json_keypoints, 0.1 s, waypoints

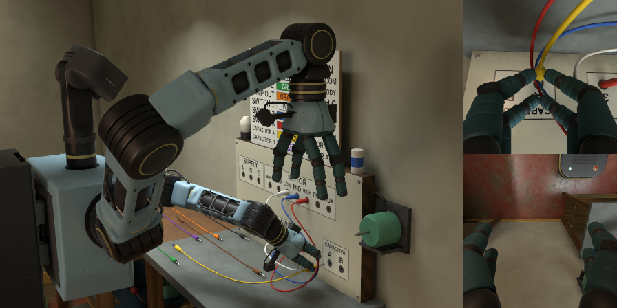R 320 -420 443, 0 0 -100, 0 100 0, 112, tips 19 -66 131, 19 66 131, -19 66 131, -19 -66 131. L 641 28 85, 75 4 -66, -5 100 0, 7, tips 18 12 131, 19 -11 131, -19 -7 129, -19 6 130. Base. Camera -227 -1213 691, 45 87 -20, 89 -46 -3
{"right": {"points": [320.5, -420.1, 563.2, 320.2, -485.7, 443.1, 320.2, -354.0, 443.3], "thumb": [18.6, -65.9, 131.1], "index": [18.6, 65.7, 131.2], "middle": [-18.6, 65.7, 131.2], "ring": [-18.6, -65.7, 131.2]}, "left": {"points": [550.3, 23.4, 163.4, 640.0, 41.6, 84.7, 641.4, 14.5, 84.7], "thumb": [18.2, 12.0, 130.9], "index": [18.6, -11.4, 131.0], "middle": [-18.6, -7.5, 129.3], "ring": [-18.6, 6.4, 129.5]}, "base": [0.0, 0.0, 0.000]}

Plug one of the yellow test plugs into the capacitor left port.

{"right": {"points": [320.8, -419.8, 563.3, 320.6, -485.6, 443.2, 320.5, -353.9, 443.3]}, "left": {"points": [573.6, 28.1, 168.5, 661.3, 38.6, 86.7, 661.4, 18.6, 86.6], "thumb": [18.2, 7.7, 129.0], "index": [18.6, -4.6, 128.5], "middle": [-18.6, -5.5, 128.5], "ring": [-18.6, 5.4, 128.6]}, "base": [0.0, 0.2, 0.000]}
